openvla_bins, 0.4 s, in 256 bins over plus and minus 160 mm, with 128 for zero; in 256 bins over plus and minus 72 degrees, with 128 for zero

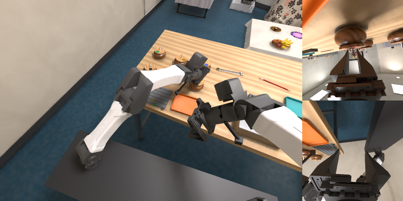R 168 114 544, -61 28 74, -49 59 -64, 75. L 264 -118 786, 63 -15 77, -63 -68 38, 23. Camera 1495, 0 -56 -83

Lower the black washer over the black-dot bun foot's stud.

128 128 128 128 128 128 255 129 127 128 128 128 128 80
